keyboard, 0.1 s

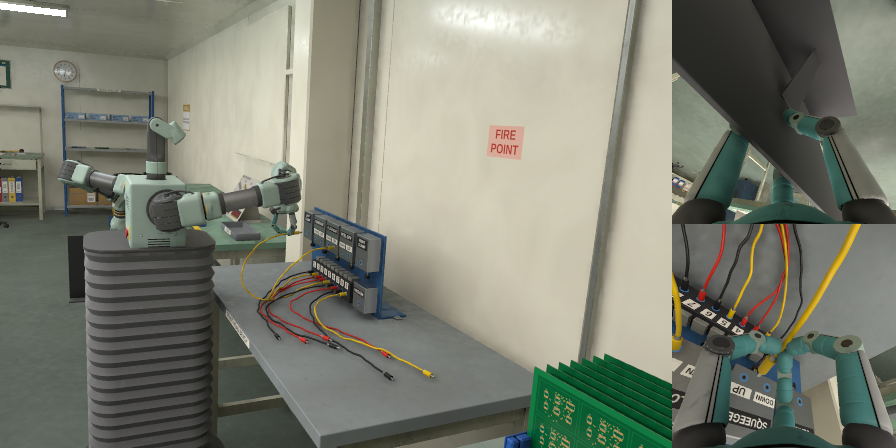R -160 432 2087, 10 99 6, -54 0 84, 5, tips 0 -12 133, 10 6 131, -7 5 133. L -938 599 2451, -12 97 23, 41 25 -87, 0, tips 0 7 146, 5 -6 146, -4 -6 145. Base. Camera 650, 1 18 98, 100 -6 0

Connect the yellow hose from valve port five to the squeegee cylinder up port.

R> d10 f7 w6 x5 L> z58
